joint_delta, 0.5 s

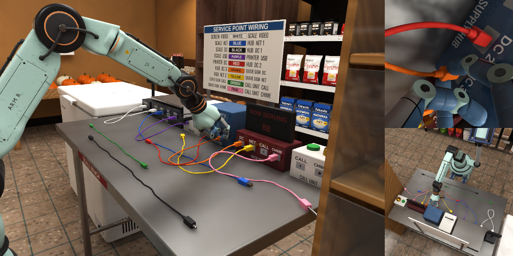R joints 5 14 93 13 21 -16, 668 -36 847, 64 1 -77, 77 1 64, 18, tips 0 28 102, 12 -1 142, -11 -1 141. Torso joints 30. Base. Camera 32 -738 1153, 57 77 -28, 81 -59 1

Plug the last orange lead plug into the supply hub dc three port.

R496513480475505532485t500500500i480501491m519501491 B500500500
